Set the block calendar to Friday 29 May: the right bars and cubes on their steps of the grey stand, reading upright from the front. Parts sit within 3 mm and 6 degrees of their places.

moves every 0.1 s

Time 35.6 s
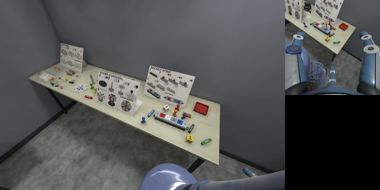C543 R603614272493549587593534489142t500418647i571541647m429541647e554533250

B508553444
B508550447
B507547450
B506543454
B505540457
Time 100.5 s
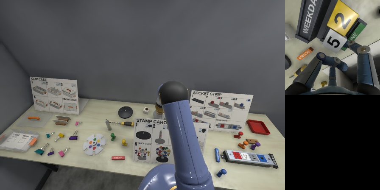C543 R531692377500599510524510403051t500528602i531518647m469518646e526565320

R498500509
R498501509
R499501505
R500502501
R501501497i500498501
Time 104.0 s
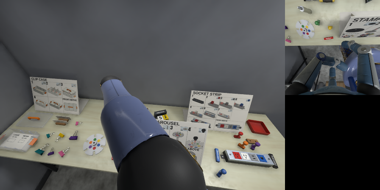C543 R472627331500600504582502443050t500528602i531518646m469518646e505540258

R471512475496467499500
R473516477496468500500
R475519478497468501500
R479522479497468501500
R483525481497468501500
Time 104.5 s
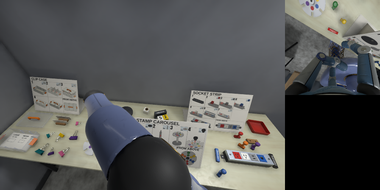C543 R459637319500600498600500499050t500528602i531518646m469518646e502542258

R487529486497467502500
R491532489497467502500
R496533491497468502500
R500533493497468502500
R502534495496468503500
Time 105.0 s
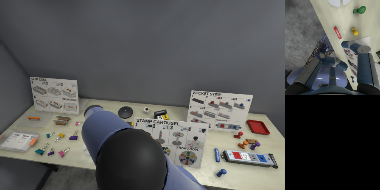C543 R456654314501600492583504556050t500528602i531518646m469518646e497546263

R503534496496467504500
R504534497497467504500
R505534498498468504500
R505534498497468504500
R506534498497468505500
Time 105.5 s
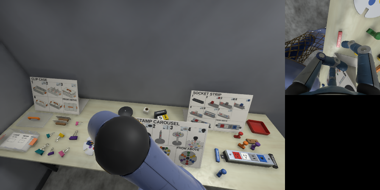C543 R458671312501599487541512590050t500528602i531518646m469518646e492551274

R506535499497469505500
R505536498497471505500
R503533498498480504500
R502527498499490502500
R501516499500496501500
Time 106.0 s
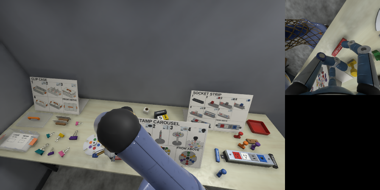C543 R460690311501598482499518598050t500528602i531518646m469518646e487559285

R500507499e496504500
hold
hold
hold
hold
Ri514508501m486508501
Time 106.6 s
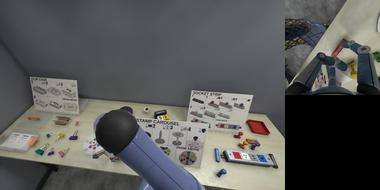C543 R460690311500598482499518598050t500528602i531518646m469518646e486560285

Ri516509501m484510501
Ri516509501m484510501
Ri515508499m486508499
Ri510506499
hold
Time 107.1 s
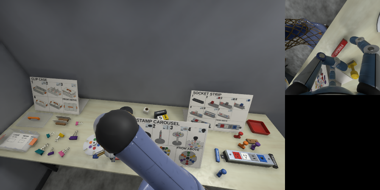C543 R460690311500598482499518598083t500528602i552530647m448530647e486560285

hold
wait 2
Rt500499497
hold
Rt500499497
R501502500t500499499
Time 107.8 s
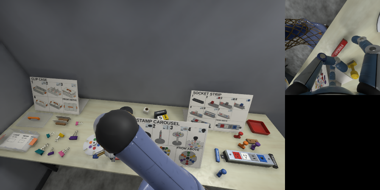C543 R460690311500598482499518598086t500527599i554532647m446531647e486560285

R504510499t500499498
R506518498
R505520498t500500499
R503516499
R501508499t500501501
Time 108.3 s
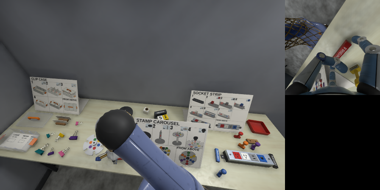C543 R462697310500598482499518598085t500527597i555532647m446531647e484565289

R500503500
Rt500501502
R500500500t500500501
Rt500499499
Rt500499499
Rt500499499i492495501m508496501
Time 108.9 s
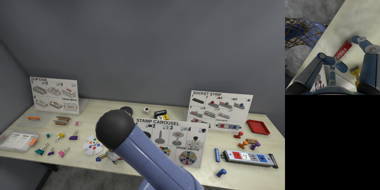C543 R462699310500598482499518598085t500527598i554531647m446531647e484565289

Rt500500499i491495501m509495501
Ri491495501m509495501
Ri491495500m508495500
Rt500500501i490495500m510495500
Ri491497500m509497500
